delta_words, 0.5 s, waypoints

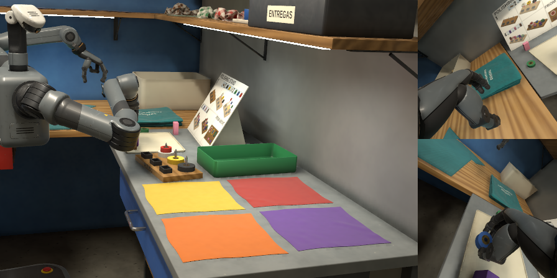R -305 487 2083, 0 100 0, -1 0 100, 32, tips 16 21 123, 26 70 125, 6 67 124, -13 42 57. L -502 342 2390, 1 100 1, -87 1 -49, 65, tips 17 -6 124, 27 -87 124, 6 -88 124, -13 -40 67. Base. Camera 549, 1 24 97, 100 -5 0

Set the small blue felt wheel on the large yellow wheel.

R right 30 up 60 near 50 cw 5 close 14t502516497i499490498m500493498r500502499 L right 0 open 1t500500500i500500500m500500500r500500500
